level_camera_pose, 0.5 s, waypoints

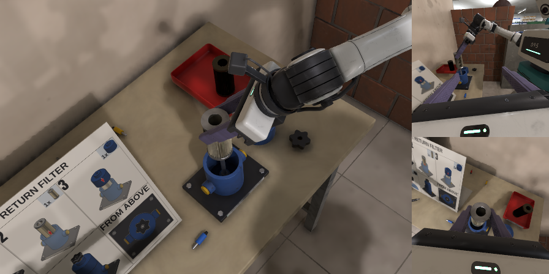R -54 602 406, -59 76 26, 40 0 92, 53. L -121 567 72, 62 20 76, 78 -11 -61, 128. Camera 1695, -10 84 53, 99 12 0
R486650352441576526540500592053 L470642268562520576578489439128

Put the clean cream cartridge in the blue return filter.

R487672352441576526540500592043
